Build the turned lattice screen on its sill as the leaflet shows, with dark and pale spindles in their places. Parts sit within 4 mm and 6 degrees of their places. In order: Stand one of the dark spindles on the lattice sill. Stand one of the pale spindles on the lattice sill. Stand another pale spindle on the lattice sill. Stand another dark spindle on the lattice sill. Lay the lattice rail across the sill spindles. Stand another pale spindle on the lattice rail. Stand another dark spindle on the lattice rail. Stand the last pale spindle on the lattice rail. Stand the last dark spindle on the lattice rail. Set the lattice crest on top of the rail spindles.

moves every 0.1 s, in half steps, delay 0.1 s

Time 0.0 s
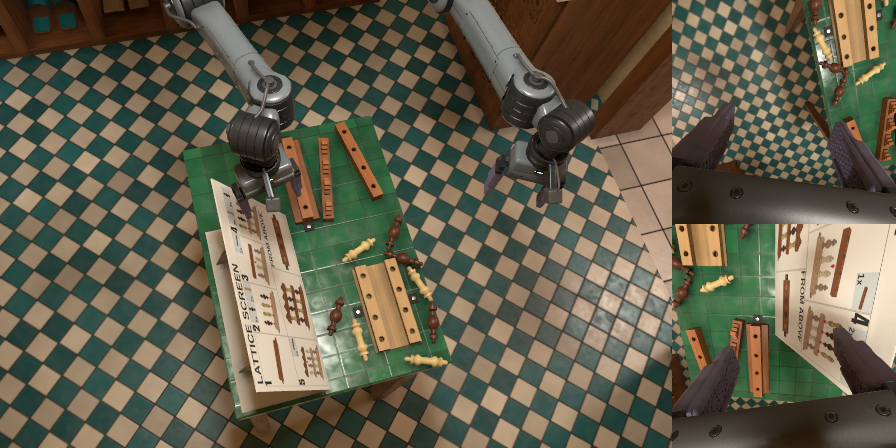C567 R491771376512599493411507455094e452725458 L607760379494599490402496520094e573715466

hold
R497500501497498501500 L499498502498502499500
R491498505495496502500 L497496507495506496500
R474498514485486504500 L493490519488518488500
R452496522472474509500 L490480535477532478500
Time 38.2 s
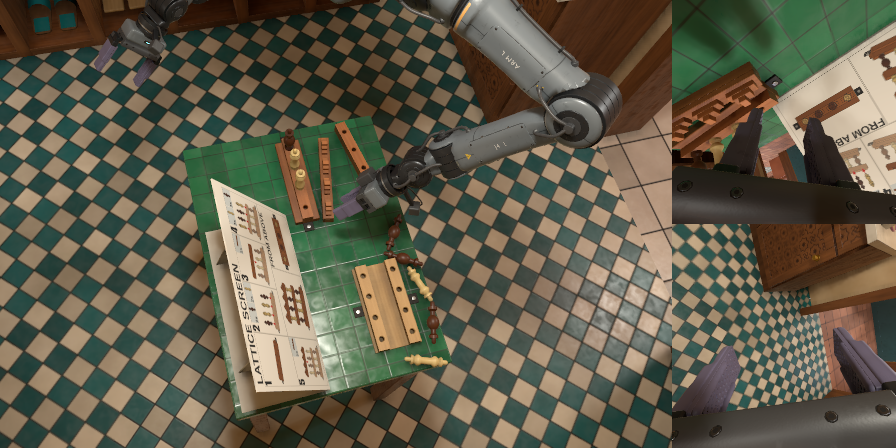C567 R395810472440564452434427485094e484753566 L533813386437575481458447427042e614695386

L585512398439522462500
L585512398445522457500
L585510398452522452500
L586510400457524446500
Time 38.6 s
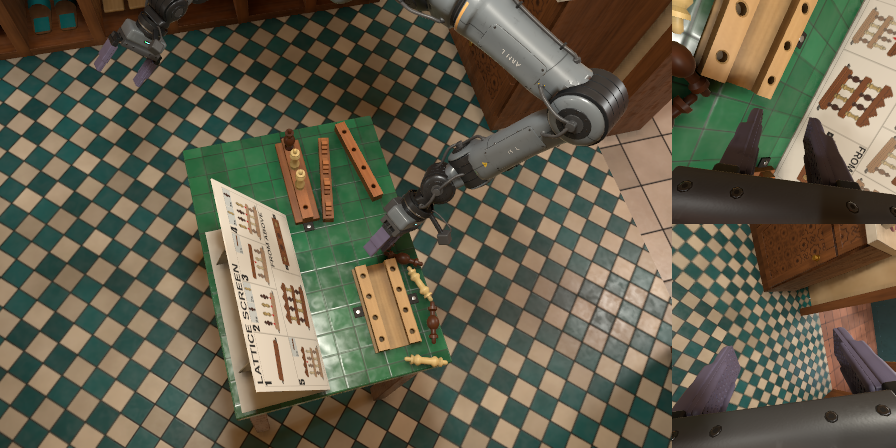C567 R395810472440564452434427485094e484753566 L551815364454577456430438463042e613692385

L585510402467524443500
L586510404472524440500
L583510406479524440500
L578510417489522444500
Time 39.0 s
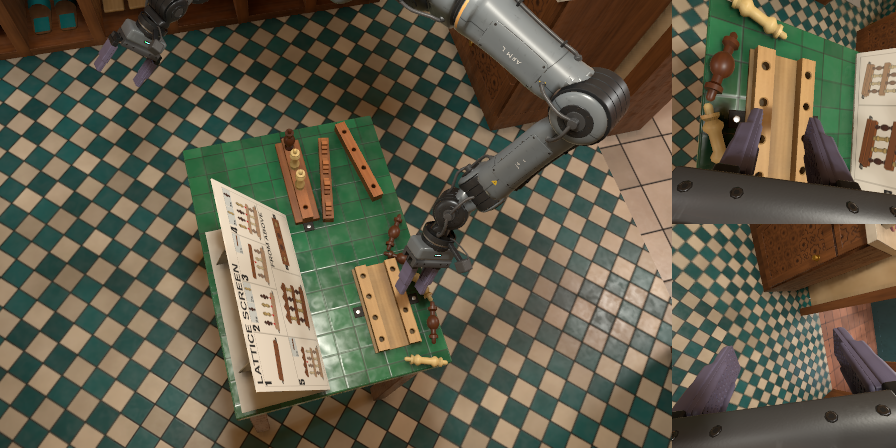C567 R395810472440564452434427485094e484753566 L571817342479580443405470492042e612690384

L560514437494516457500
L541520463498512471500
L519522486499506484500
L506520499
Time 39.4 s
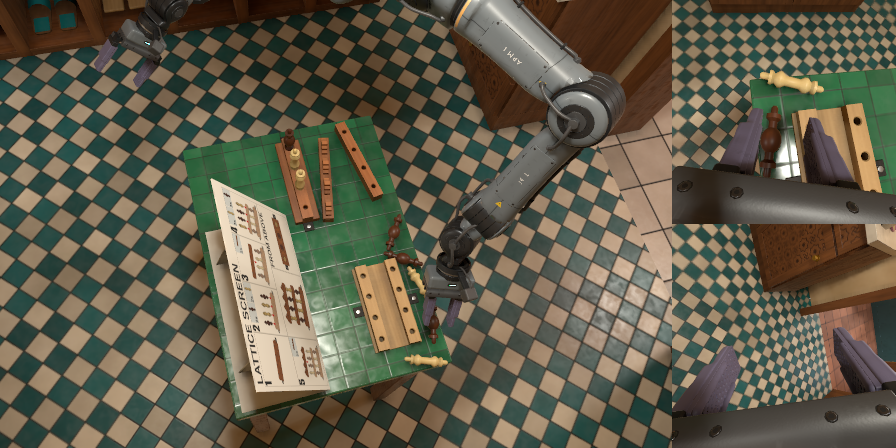C567 R395810472440564452434427485094e484753566 L582821329496581441400499505042e612694385

L499512503
hold
hold
L499510503498498501500
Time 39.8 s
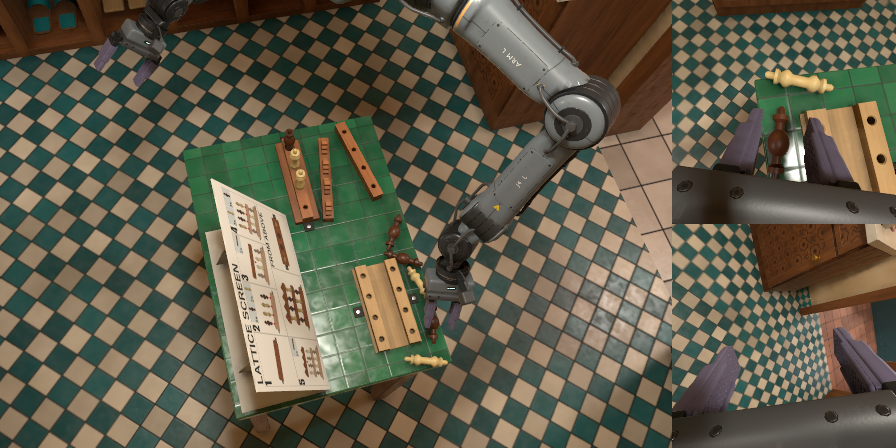C567 R395810472440564452434427485094e484753566 L583823330497581441400500505042e613696385

L500522504497496499500
L500534507496494500500
L499542506493492500500
L500542507
